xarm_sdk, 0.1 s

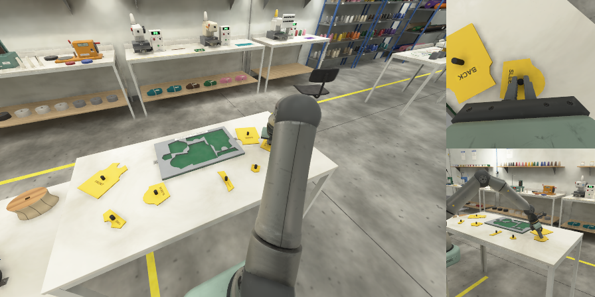R 567 -429 23, 34 -29 -89, -66 -75 0, 13. Base. Camera 9 115 631, 68 -31 -66, -41 -91 0
arm.set_servo_cartesian([566.9, -428.5, 23.4, 179.9, -26.5, -41.1])
arm.set_gripper_position(98)
base.move(0.0, 0.0, 0.0)

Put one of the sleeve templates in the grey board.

arm.set_servo_cartesian([566.9, -428.5, 31.4, 179.9, -26.6, -41.2])
arm.set_gripper_position(0)
